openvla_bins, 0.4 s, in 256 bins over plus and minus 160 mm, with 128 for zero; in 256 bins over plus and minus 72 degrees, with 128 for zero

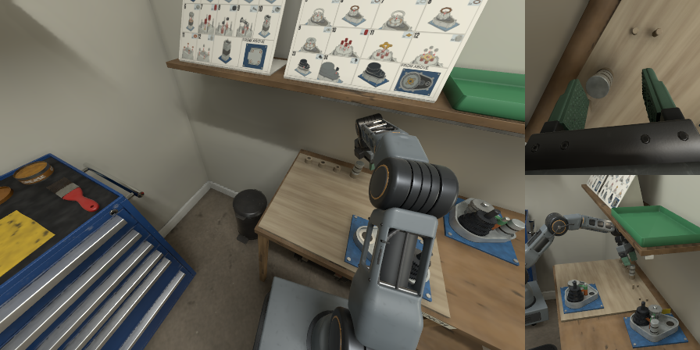R 434 -62 719, 43 53 73, 27 70 -66, 64. Base. Camera 1408, 0 -69 -72

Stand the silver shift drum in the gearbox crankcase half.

130 115 144 127 123 125 175 128 128 128
